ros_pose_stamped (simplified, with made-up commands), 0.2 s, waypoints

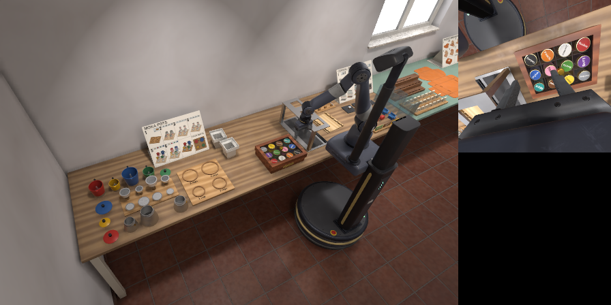R 258 326 244, 1 0 -100, 2 100 0, 67. Base. Camera -749 1422 1510, 61 -34 -72, -47 -88 1
pose: {position: {x: 0.2577, y: 0.3257, z: 0.2445}, orientation: {x: 0.008, y: 1.000, z: 0.001, w: 0.004}}
gripper: {position: 0.0670}
base: {forward: 0.0000, left: 0.0000, turn_left: 0.000}

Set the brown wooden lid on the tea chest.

pose: {position: {x: 0.2563, y: 0.3240, z: 0.2466}, orientation: {x: 0.008, y: 1.000, z: -0.001, w: 0.002}}
base: {forward: 0.0000, left: -0.0001, turn_left: 0.000}
